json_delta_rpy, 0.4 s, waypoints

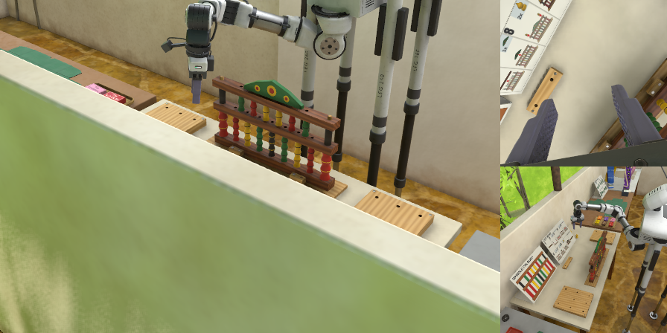R 775 -97 330, 8 -5 -100, -70 -72 -2, 54. Base. Camera 1873 991 1139, -64 -52 -57, -63 78 0

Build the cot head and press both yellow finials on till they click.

{"arm": {"position": {"x": 153.6, "y": -55.9, "z": -40.2}, "rotation": {"roll": -3.8, "pitch": -2.4, "yaw": 26.2}}}
